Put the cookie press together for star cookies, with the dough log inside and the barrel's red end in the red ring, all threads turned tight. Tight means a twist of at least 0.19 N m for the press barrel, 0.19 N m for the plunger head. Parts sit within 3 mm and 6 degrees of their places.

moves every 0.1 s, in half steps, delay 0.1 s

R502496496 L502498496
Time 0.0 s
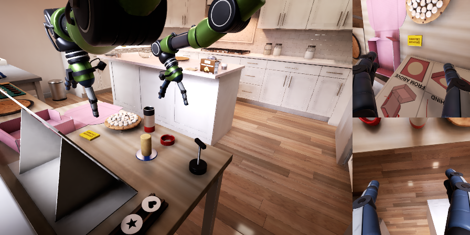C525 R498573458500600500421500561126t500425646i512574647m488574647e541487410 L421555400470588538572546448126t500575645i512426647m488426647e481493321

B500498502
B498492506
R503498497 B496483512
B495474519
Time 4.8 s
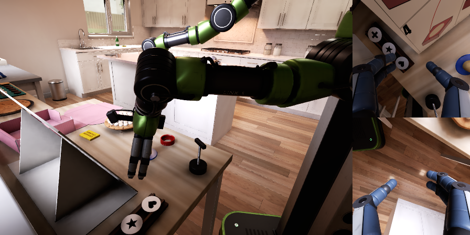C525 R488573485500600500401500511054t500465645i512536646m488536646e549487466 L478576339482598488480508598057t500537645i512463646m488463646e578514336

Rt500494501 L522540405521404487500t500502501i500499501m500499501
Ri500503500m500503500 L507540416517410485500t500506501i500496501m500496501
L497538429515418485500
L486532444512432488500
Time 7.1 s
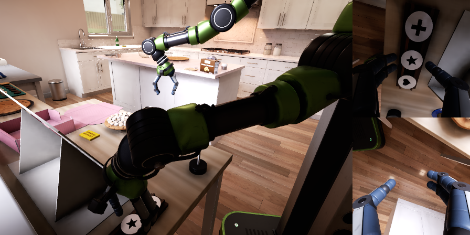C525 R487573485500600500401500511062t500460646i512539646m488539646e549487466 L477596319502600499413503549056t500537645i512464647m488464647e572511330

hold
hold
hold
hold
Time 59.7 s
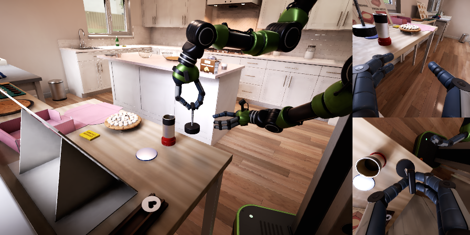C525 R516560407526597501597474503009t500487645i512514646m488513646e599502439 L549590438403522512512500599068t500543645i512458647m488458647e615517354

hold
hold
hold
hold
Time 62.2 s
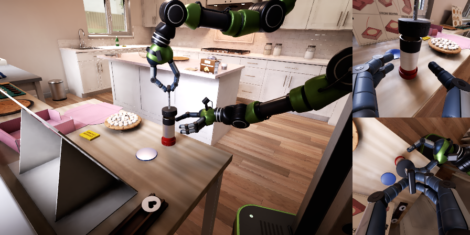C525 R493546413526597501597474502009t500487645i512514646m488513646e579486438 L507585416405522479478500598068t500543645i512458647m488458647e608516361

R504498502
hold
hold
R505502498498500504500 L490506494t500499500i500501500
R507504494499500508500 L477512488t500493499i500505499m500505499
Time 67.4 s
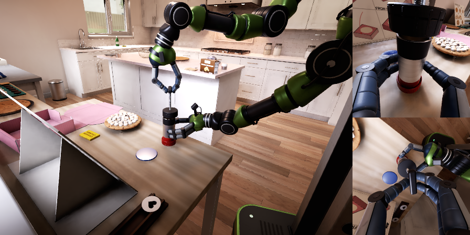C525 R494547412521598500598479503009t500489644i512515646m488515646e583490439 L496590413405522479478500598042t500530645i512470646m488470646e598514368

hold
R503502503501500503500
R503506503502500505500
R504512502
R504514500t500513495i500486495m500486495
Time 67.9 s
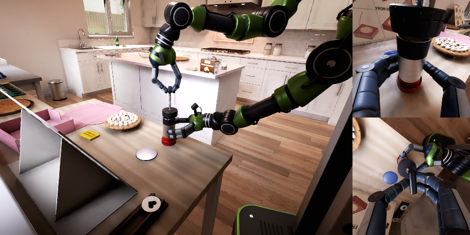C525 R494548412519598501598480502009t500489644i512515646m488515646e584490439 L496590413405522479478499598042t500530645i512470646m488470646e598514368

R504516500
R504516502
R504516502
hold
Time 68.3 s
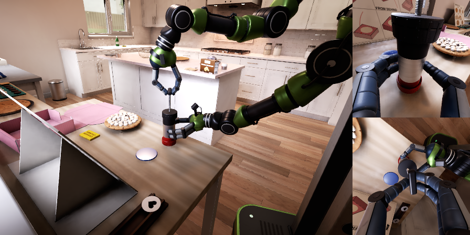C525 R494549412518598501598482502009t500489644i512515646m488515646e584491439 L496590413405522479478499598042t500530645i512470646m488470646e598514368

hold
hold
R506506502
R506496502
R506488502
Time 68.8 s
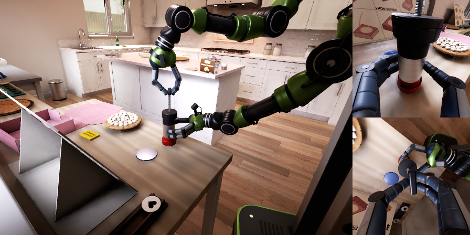C525 R494549412518598501598482502008t500489644i512515646m488515646e584490438 L496590413405522479478499598042t500530645i512470646m488470646e597514368

R504482500
hold
R504488500
hold
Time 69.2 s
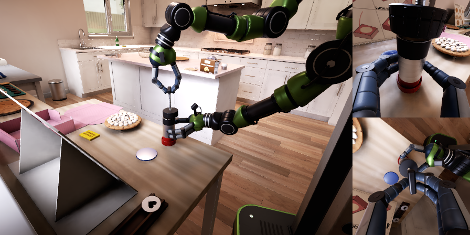C525 R494547412518598501598482502009t500488645i512514646m488514646e584491439 L496590413405522479478499598042t500530645i512470646m488470646e598514368

hold
hold
hold
R504500502500500506500
R506502500499500513500 Lt500479494i500519494
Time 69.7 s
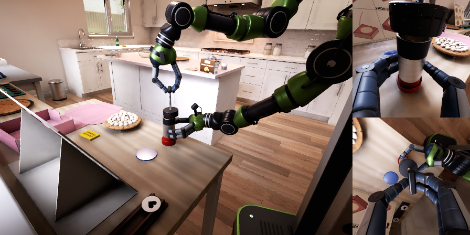C525 R494547412518598501598482502009t500488645i512514646m488514646e584491439 L496590413405522479478499598042t500530645i512470646m488470646e598514368

R508508501499500513500
R506514500
R504518502
R502518501
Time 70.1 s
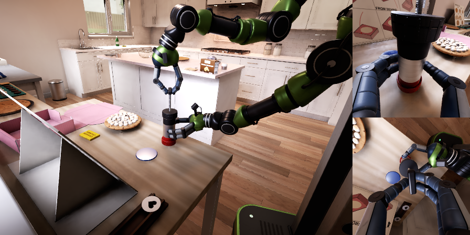C525 R495549412513599501599487502009t500488645i512514646m488514646e587494439 L496590413405522479478499598042t500530645i512471646m488470646e598514368

R502514501
hold
hold
R506506502
R506496502
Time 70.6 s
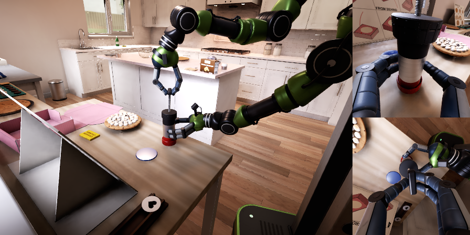C525 R494549412512599501599488503008t500489645i512514646m488514646e587494439 L496590412405522479478499598042t500530645i512471646m488470646e597514368

R506488500
R504482500
R503482499
hold
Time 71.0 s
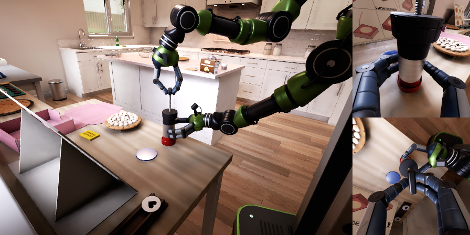C525 R494548412513599501599487502009t500488645i512514646m488514646e588494439 L496590413405522479478499598042t500530645i512471646m488470646e598514368

hold
hold
hold
hold
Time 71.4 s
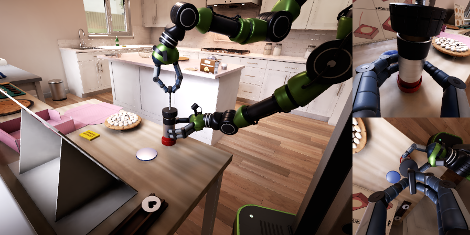C525 R495547412512599501599487502009t500488645i512514646m488514646e587494439 L496590413405522479478499598042t500530645i512471646m488470646e598514368

R501504503499500502500
R504508502498500504500
R504514502
R504516502
R504516502
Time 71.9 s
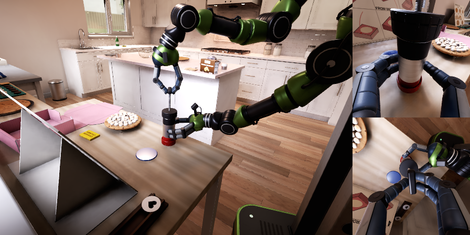C525 R494548412511599500599489503009t500488645i512514646m488514646e588495440 L496590413405522479478499598042t500530645i512471646m488470646e598514368

R504514502
R504508502
R502504501
hold
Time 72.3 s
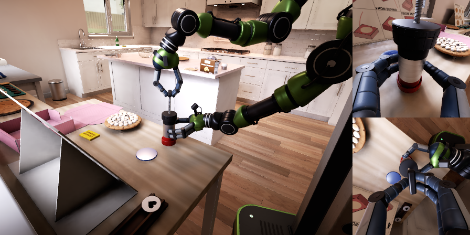C525 R494551412511599500599489503009t500488645i512514646m488514646e588495440 L496590413405522479478500598042t500530645i512471646m488470646e598514368

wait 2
R504500502500524500500t500518491i500484493m500484493
R506500502500554500500t500519491i500483493m500483493
R506502502500592500500t500520490
R506502502500618500500m500482492
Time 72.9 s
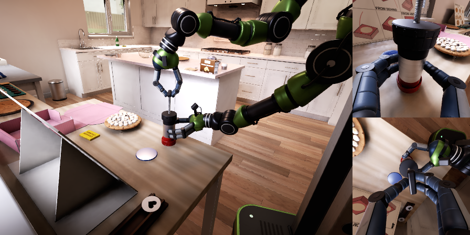C525 R494551412511599499599489492008t500489645i512514646m488514646e588494439 L496590413405522479478500598042t500530645i512471646m488470646e598514368

R506502500502636501500
R506502500502642501500
R506502500502644501500
R506502502502644501500
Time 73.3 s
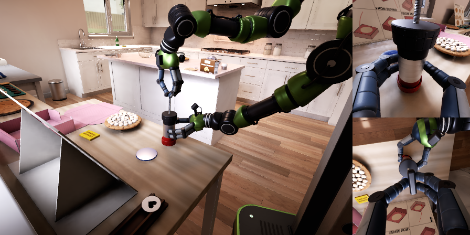C525 R495551412508599491569488429008t500489645i512514646m488514646e584490435 L496590412405522479478499598042t500530645i512471646m488470646e598514368

R506502500500644500500
R508502501499644502500
R508502501497644503500
R508502501494644504500
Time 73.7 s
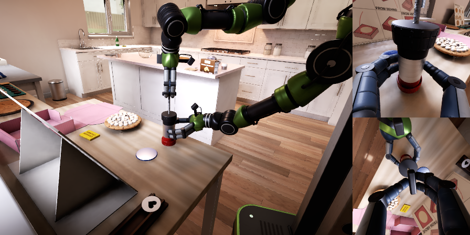C525 R495551412498599488495488401008t500489645i512514646m488514646e575478432 L496590412405522479478499598042t500530645i512471646m488470646e598514368

R508502501492644503500
R511502500490644502500
R511502500491644501500
R509500499490642498500
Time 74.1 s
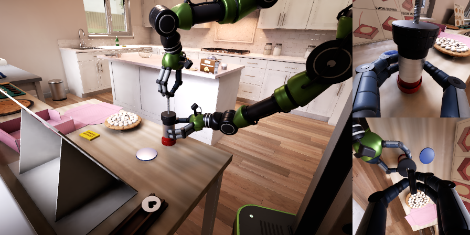C525 R494551412486599491424483437008t500489644i512514646m488514646e568468432 L496590412405522479479499598042t500530645i512471646m488470646e598514368

R507500499491628496500
R507500499493606495500
R506500500495570496500
R506500500
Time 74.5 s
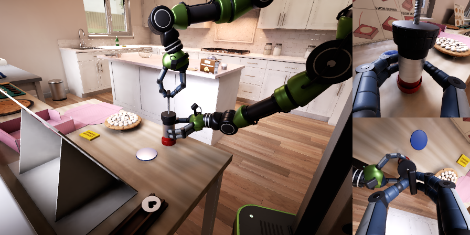C525 R495551412483599500402483506008t500489644i512514646m488514646e567468436 L496590413405522479479499598042t500530645i512471646m488470646e598514368

hold
Rt500518491i500483492
hold
hold
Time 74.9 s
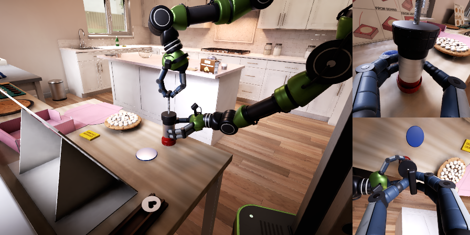C525 R495551412484599502403484521008t500489644i512514646m488514646e567469437 L496590413405522479479500598042t500530645i512471646m488470646e598514368

R504500500500496500500t500510496i500491497m500490497
R506498500504492502500t500501500i500500501m500500501
R506490500506484502500t500499500i500502500m500502500
R506482500505476504500t500498500i500503500m500503500
R501472498501460507500t500497499i500503499m500503499
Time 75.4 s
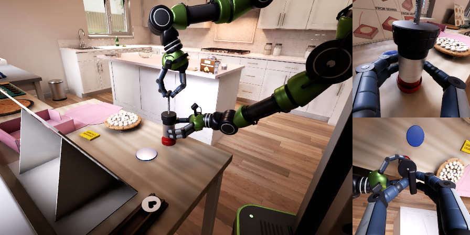C525 R495551412484599503403484517011t500487645i512516647m488516647e567469436 L496590413405522479478500598042t500530645i512471646m488470646e598514368

R494466498499442508500t500493500i500505500m500505500
R494468500497418503500t500492500i500504500m500503500
R497474503494396498500t500493501i500502500
R504482506493376495500t500497501
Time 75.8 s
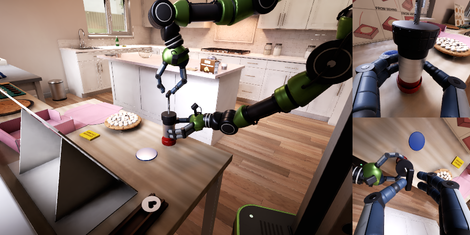C525 R494547411480598497403480488022t500481645i512520647m488520646e569472435 L496590413405523479478499598042t500530645i512471646m488470646e598514368

R512490507493362497500
R512494507491354501500t500501500
R510496506490352504500
R507496505491350507500
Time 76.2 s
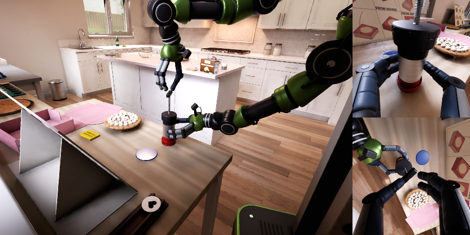C525 R494545412490598481437479426025t500478646i512521647m488520646e570474435 L496590413405522479478499598042t500530645i512471646m488470646e598514368

R507498503492350508500
R504498502494350508500
R504500502495352507500
R502502501497356507500
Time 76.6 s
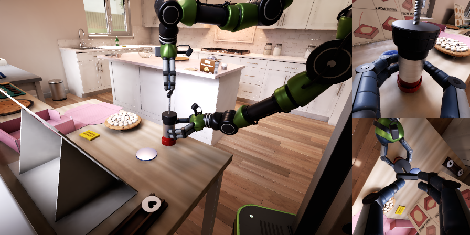C525 R495545412507596474516473405025t500478645i512521647m488520646e576482436 L496590413405522479478499598042t500530645i512471646m488470646e598514368

R502508501498364506500
R503514499500382506500
R503524499500404504500
R503528499499428502500
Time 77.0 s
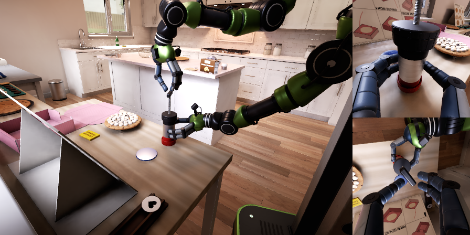C525 R495546412522596484579473445025t500478645i512521647m488520646e579486437 L496590413405522479478499598042t500530645i512471646m488470646e598514368

R503530499499446502500
R502520501499468502500
R504510502499484502500
R504502502
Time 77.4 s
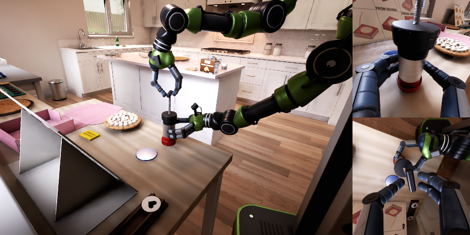C525 R495551412525597493594474477025t500479645i512521647m488520646e580487438 L496590413405522479478499598042t500530645i512471646m488470646e598514368

hold
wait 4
R504498500
hold
hold
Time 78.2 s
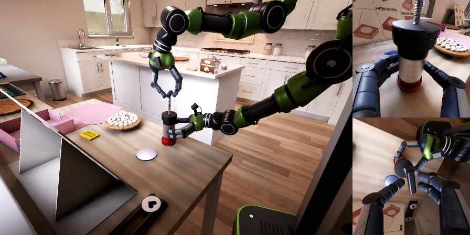C525 R495551412525597493594474479025t500479645i512521647m488520646e580487438 L496590413405522479478499598042t500530645i512471646m488470646e598514368

Rt500505500i500495500m500495500
R504498502500502500500
Rt500505500i500495500
R504496502500504500500t500505500i500495500m500495500
R504496502500506500500t500505500i500495500m500495500
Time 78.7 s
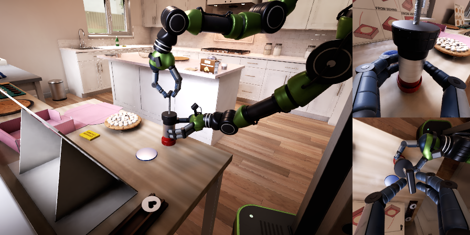C525 R495551412525597493594474479016t500483645i512516647m488516646e580487438 L496590413405522479478499598042t500530645i512471646m488470646e598514368

R504498502500510500500t500501500i500495500m500498500
R504498502500520500500t500499500i500498500m500501500
R504498502500532500500t500509496i500494497m500493497
R506500502500554500500t500518492i500489495m500486494
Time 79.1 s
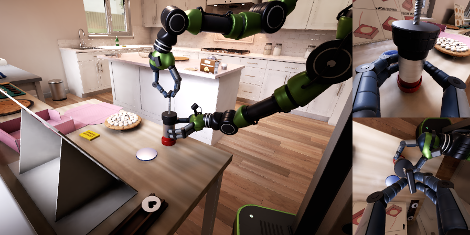C525 R495551412525597492593474474013t500484646i512513647m488515647e580487438 L496590413405522479478499598042t500530645i512471646m488470646e598514368

R506500502500576500500t500524488i500485493m500481492
R506500502501602498500t500522489m500481492
R505500504501622498500
R507500505501634498500t500520490i500485493
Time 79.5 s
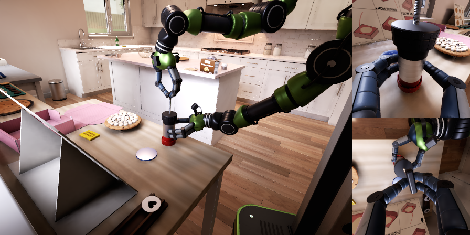C525 R495551412520596483576474440009t500487644i512512646m488514647e580486437 L496590413405522479478499598042t500530645i512471646m488470646e598514368

R507500503500640500500m500481492
R507500503500640500500
R508500501501640498500
R508500501499640497500
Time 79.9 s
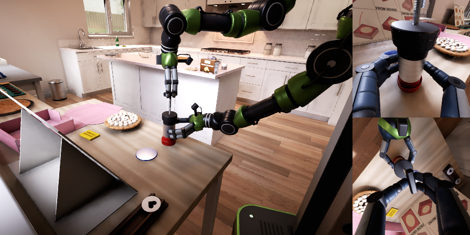C525 R495551412502596473511473404009t500487644i512512646m488514647e579485437 L496590413405522479478499598042t500530645i512471646m488470646e598514368

R507500499499642497500
R507500499499642497500
R507500499499642497500
R507500499499640497500
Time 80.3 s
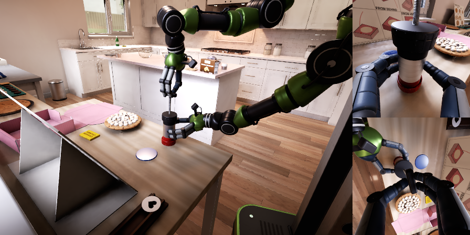C525 R495552412482596479438473426009t500487644i512512646m488514646e577483437 L496590412405522479478499598042t500530645i512471646m488470646e598514368

R505500498499638497500
R505500498499624497500
R503500497499604497500
R505500498498568499500
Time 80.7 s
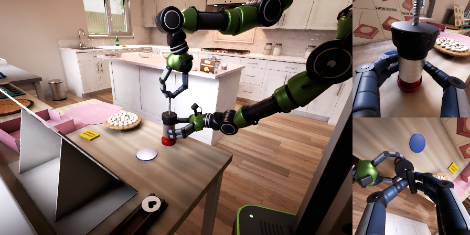C525 R496552412473596498404473492009t500487644i512511646m488514646e576482437 L496590412405522479479499598042t500530645i512471646m488470646e598514368

R503500499
R502500501497512501500
hold
hold
